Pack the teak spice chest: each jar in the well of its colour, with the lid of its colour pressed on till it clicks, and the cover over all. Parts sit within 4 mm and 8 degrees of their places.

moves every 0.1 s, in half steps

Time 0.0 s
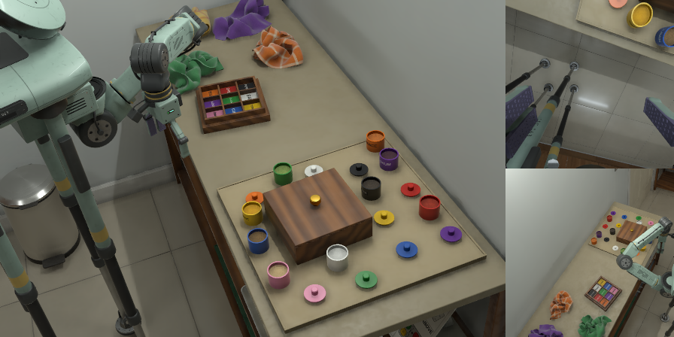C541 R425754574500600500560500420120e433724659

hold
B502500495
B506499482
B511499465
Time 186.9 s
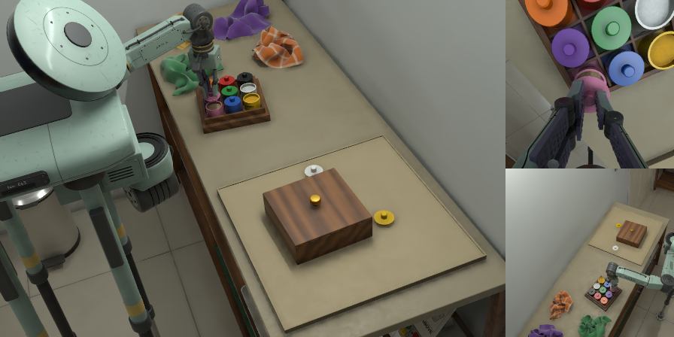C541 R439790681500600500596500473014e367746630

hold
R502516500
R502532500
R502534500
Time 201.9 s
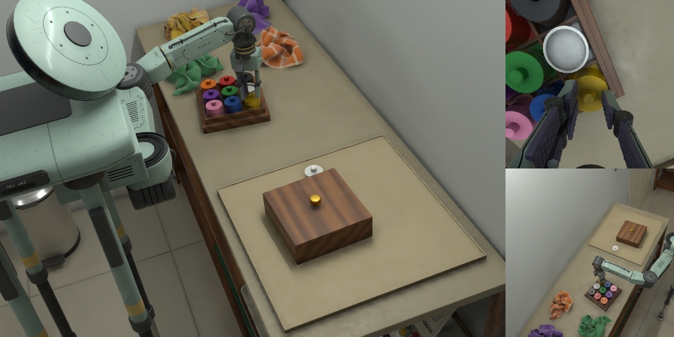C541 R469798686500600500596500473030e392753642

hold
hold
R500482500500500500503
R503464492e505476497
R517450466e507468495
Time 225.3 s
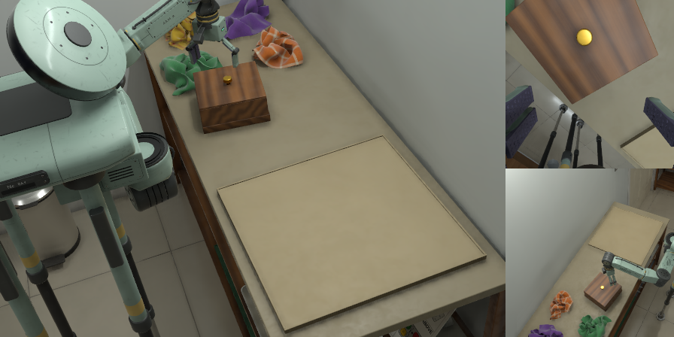C541 R447767681500600500592500460120e377738633

done
